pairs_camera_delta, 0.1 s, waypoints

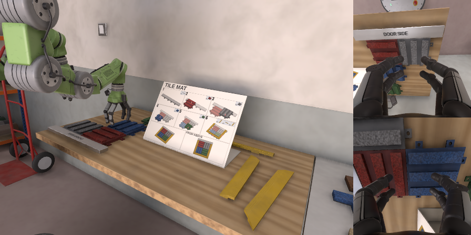R -295 10 1136, -7 95 30, 56 -21 80, 81, tips 19 -49 147, 18 49 147, -18 48 147, -18 -48 147. L -495 -101 1059, 9 90 42, -79 -20 59, 35, tips 18 26 147, 18 -25 146, -18 -26 146, -18 26 146. Base. Camera 1227, 6 -95 -31

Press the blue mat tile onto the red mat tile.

R: position x=+0 y=+14 z=+4 rotation rx=-0.1 ry=+0.9 rz=+0.3 thumb thumb_x=+0 thumb_y=+0 thumb_z=+0 index index_x=+0 index_y=+0 index_z=+0 middle middle_x=+0 middle_y=-1 middle_z=+0 ring ring_x=+0 ring_y=+0 ring_z=-1 | L: position x=+1 y=+0 z=-1 rotation rx=+0.0 ry=+0.1 rz=+0.1 grip=-1 thumb thumb_x=+0 thumb_y=+0 thumb_z=+0 index index_x=+0 index_y=+0 index_z=+0 middle middle_x=+0 middle_y=+0 middle_z=+0 ring ring_x=+0 ring_y=+0 ring_z=+0 | base forward=+0 left=+0 turn_left=+0.0
